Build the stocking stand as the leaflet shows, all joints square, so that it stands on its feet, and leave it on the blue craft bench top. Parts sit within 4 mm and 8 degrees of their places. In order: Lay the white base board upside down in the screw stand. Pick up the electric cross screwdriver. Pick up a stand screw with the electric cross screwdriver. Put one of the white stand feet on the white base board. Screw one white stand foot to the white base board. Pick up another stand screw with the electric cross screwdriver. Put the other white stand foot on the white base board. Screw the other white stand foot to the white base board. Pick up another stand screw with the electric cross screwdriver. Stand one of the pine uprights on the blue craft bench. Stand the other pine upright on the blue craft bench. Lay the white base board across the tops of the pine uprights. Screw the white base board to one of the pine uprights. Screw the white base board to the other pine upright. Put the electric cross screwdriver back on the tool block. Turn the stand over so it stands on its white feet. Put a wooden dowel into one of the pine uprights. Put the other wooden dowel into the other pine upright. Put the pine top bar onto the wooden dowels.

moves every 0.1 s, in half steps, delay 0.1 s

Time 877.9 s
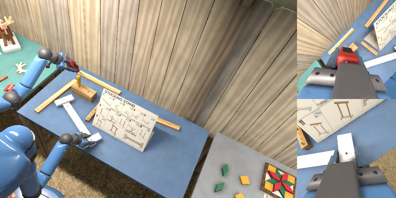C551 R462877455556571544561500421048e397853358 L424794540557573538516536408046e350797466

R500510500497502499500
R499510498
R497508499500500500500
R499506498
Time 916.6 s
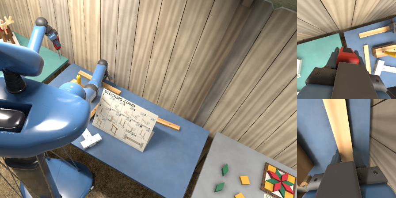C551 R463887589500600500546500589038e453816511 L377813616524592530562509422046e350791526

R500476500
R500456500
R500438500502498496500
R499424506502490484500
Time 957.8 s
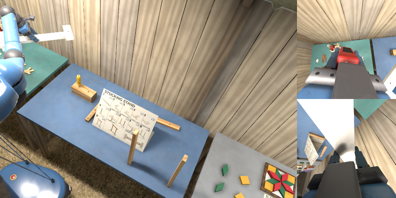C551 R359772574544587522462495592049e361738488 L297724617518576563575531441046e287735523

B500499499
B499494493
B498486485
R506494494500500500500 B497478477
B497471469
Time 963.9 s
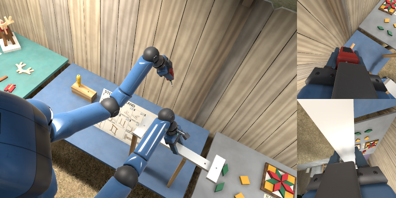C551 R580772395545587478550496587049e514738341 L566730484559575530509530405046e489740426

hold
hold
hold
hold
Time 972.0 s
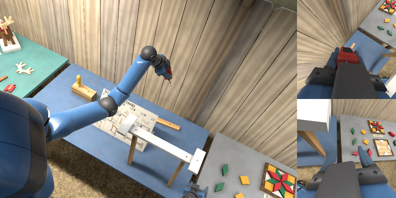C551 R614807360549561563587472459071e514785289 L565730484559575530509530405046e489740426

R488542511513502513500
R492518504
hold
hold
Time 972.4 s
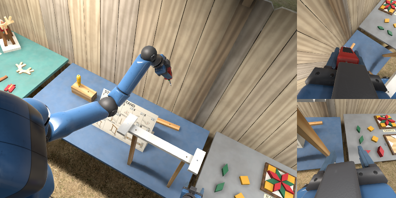C551 R612813362546560566588480457071e513785288 L565730484559575530509530405046e489740426

hold
B500501499
B495506500
B488515501
B483522502
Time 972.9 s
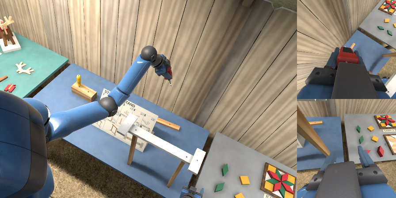C551 R611814363546560566588480457071e510785290 L564730485558575530509531405046e485740428

B483522502
B487516502
B494507501
hold
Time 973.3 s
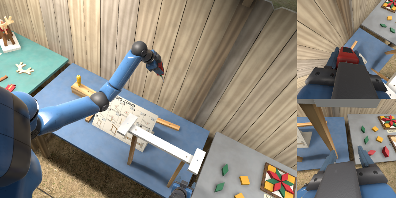C551 R599812370546560566588479458071e502785295 L550729493559575530510530405046e476740433

hold
hold
hold
hold
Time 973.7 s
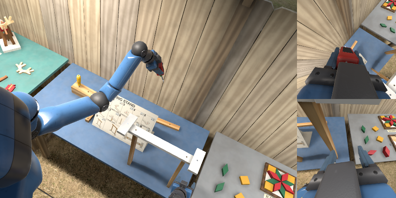C551 R603814367545560566588480457071e503785294 L556730489558576530509531405046e478740432

hold
hold
hold
hold
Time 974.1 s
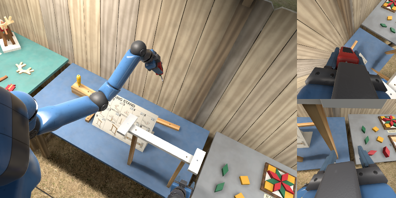C551 R600813370546560566588479458071e503785295 L552729492559575530510530405046e477740432

R490502503505498497478 L519494481499500504500
R467492510510496497500 L525488469496498507500
R436468508516496503500 L535480446490498509500
R421446503521500511500 L545474424488498511500
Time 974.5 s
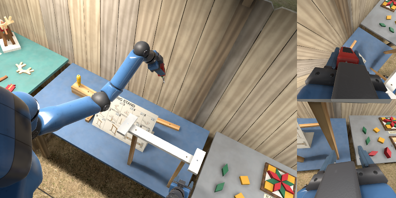C551 R596812370545556569589481458059e497789292 L558729486556578528509528404046e482735429

R449446521528502516500 L552468410489496513500
R493458540530502517500 L556468403489494513500
R521480543524500510500 L560472398490494511500
R526500534514498503500 L560476398490496509500
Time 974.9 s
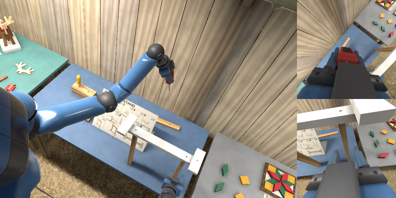C551 R588802376540546579589499455049e496789293 L569722467547585522510520403046e493724419

R515506518 L558478397491496508500
R503500503501500498500 L552478397492496506500
L544482395492498504500
L543486390493500502500
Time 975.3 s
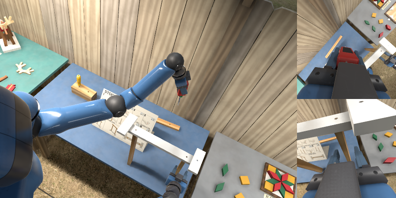C551 R592803380540543581590501456049e498788294 L582719444541590518512514402046e501714407

L545498391493500502500
L547508391493500502500
L545518391490502503500
L539524391490504505500
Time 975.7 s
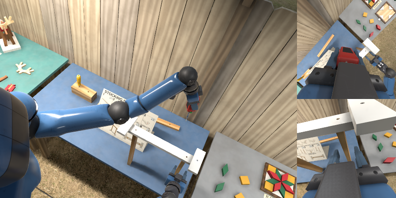C551 R591802380540543581590500456049e498788294 L592720420539591513512509401046e505709394

L527528389491506508500
L516532391490506509500
L505534403492506512500
L500532420494506511500
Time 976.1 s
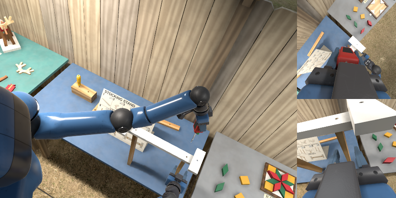C551 R591803380540543581590500456049e498788294 L598728396533594505507502400046e507705383

L497532453496504507500
L496530486
L497522501
L499512504
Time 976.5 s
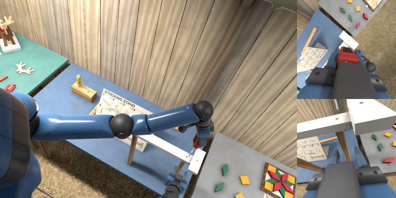C551 R591803379540543581590500456049e498788294 L598735387529596502505500400046e507708380

R497498501 L497504501
hold
hold
hold
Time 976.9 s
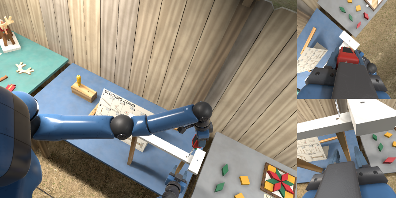C551 R591803380540543581590500456049e498788294 L598736388529596502505500400046e507709380

hold
hold
hold
hold
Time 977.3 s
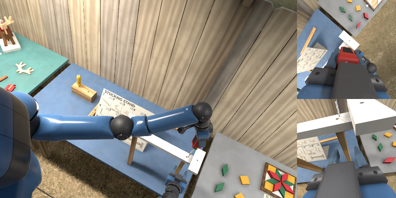C551 R591803380540543581590500456049e498788294 L598736388529596502505500400046e507709380

R497498501 L497496501
R494498504 L497496501
L497496501
R497500501
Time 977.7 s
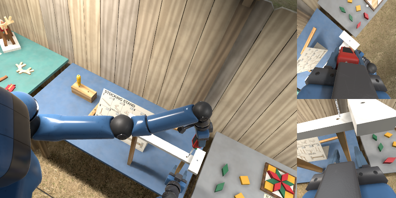C551 R591802380540543581590500456049e498788294 L598736388529596502505500400046e507709380

hold
hold
R498498499 L498498499
R499500504
R502502511
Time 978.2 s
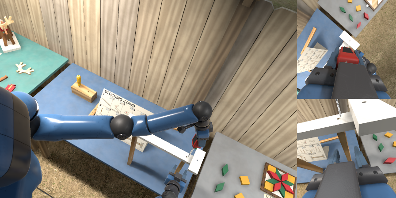C551 R591803381540543581590500456049e498788295 L598736388529596502505500400046e507709380

R507506522 L495498503
R512512534501500498500 L492498504
R514516539 L494500504
R513514536 L497500503
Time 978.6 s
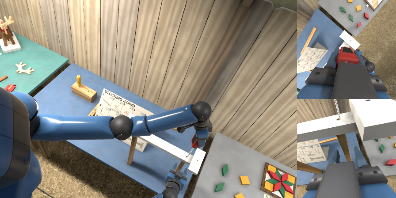C551 R593805386540542581590500456049e501785298 L597736389529596502505500400046e507711381

R511512529
R511510525 L496496499
R509508518
R504504512
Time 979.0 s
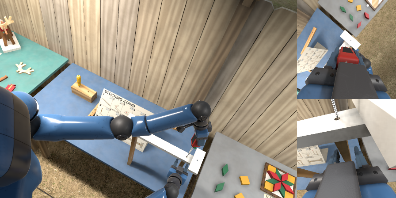C551 R596808393540542581590500456049e505781302 L597737389529596502505500400046e507712381

R500502506
hold
R500500500
R501500498500500500460
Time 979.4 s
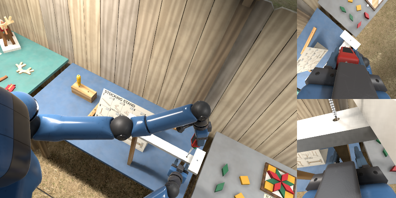C551 R596809394540542581590500456049e506780303 L597737389529596502505500400046e507712381

R499498497500500500460
R498498499500500500460
R498498499500500500460
R498498499500500500470
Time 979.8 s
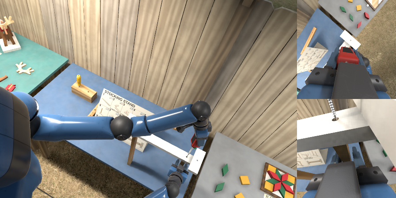C551 R597809394540542581590500456024e506780303 L597737389529596502505500400046e507712381

hold
hold
hold
hold
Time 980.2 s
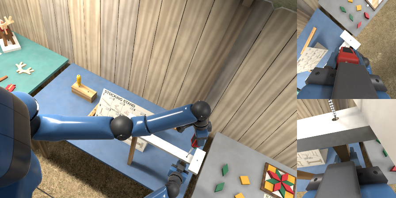C551 R597809394540542581590500456023e506780303 L597737389529596502505500400046e507712381

hold
L497498497
L497500497
L497502497
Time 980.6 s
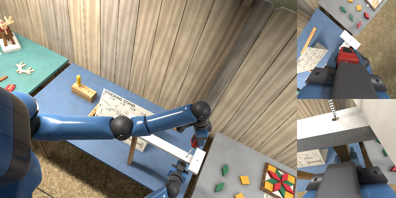C551 R597809394540542581590500456023e506780303 L597737389529596502505500400046e507712381

L496502499
L496502499
L498500499
L498498499
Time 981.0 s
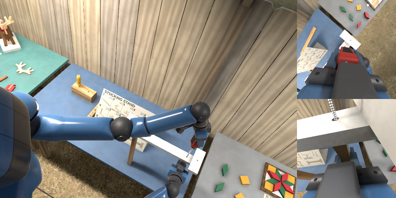C551 R597809394540542581590500456023e506780303 L597738389529596502505500400046e507713381

hold
hold
L498500499
L498502499
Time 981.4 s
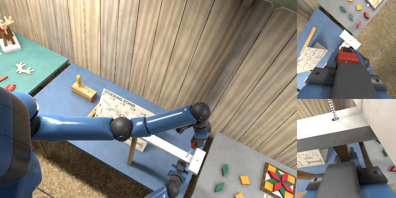C551 R597809394540542581590500456023e506780303 L597738389529596502505500400046e507713381

L496504501
L496506501
L495506503
L493502502
